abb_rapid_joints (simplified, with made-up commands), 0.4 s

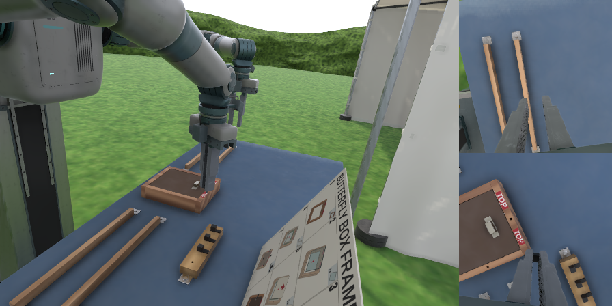R joints 100 15 -116 104 -86 65 28, 547 -18 92, 0 0 -100, 85 -53 0, 10. L joints 81 69 -83 121 86 -90 -38, 487 381 148, 0 -1 -100, 100 0 0, 23. Torso joints 656. Base. Camera 769 -612 434, -26 89 -37, 94 32 10
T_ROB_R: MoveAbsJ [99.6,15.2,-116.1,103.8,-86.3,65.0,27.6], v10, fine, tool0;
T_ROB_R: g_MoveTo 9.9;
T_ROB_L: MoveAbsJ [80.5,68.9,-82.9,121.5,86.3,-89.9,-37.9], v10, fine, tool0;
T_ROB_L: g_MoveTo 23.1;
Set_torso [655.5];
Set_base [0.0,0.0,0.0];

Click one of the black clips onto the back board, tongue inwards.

T_ROB_R: MoveAbsJ [97.1,7.3,-114.0,100.1,-86.8,66.3,1.5], v150, fine, tool0;
T_ROB_R: g_MoveTo 0.0;
T_ROB_L: MoveAbsJ [80.5,69.2,-83.0,121.4,86.1,-90.0,-38.2], v10, fine, tool0;
Set_torso [656.4];
Set_base [0.1,0.0,0.0];
